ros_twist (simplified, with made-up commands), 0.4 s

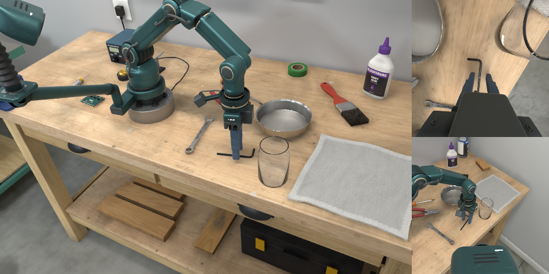R 324 -135 24, 0 0 -100, 12 -99 0, 26. Camera 557 -785 640, -34 70 -63, 93 36 -10

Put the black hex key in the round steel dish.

twist: {linear: {x: -0.005, y: 0.002, z: -0.016}, angular: {x: 0.00, y: 0.00, z: 0.00}}
gripper: {position: 0.026}
